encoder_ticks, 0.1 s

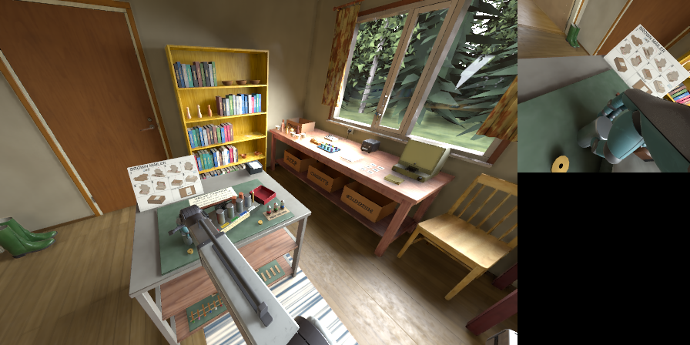R joints 0 89 82 4 -52 -7, 722 26 83, 1 0 -100, 100 9 1, 33, tips 15 24 122, 24 71 123, 6 72 123, -8 28 64, -17 31 56. Torso joints 588. Base. Camera 24 115 797, 67 -54 -51, -63 -78 0
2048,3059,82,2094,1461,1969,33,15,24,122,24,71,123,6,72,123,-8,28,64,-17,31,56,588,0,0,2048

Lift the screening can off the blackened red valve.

2048,3059,82,2094,1460,1968,34,15,23,122,24,72,123,7,73,123,-9,28,64,-17,31,56,588,0,0,2048
